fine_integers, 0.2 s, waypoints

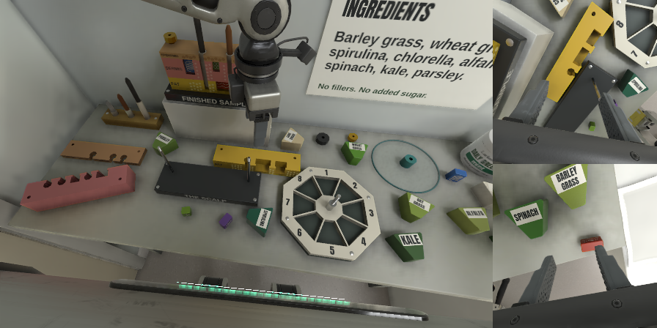R 191 -589 85, 0 0 -100, -13 -99 0, 53. L 407 15 161, 0 0 -100, -96 -28 0, 67. Base. Head 5 57. Camera 109 6 479, 54 5 -84, 9 -100 0
19070,-58904,8544,-31322,2018,12,5275,40714,1538,16060,-25077,18901,59,6736,0,0,0,877,9962

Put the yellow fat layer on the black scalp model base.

18238,-60879,6444,-31364,2009,-29,5275,41799,-1669,10960,-22820,21660,-35,6736,1,-2,0,872,9959
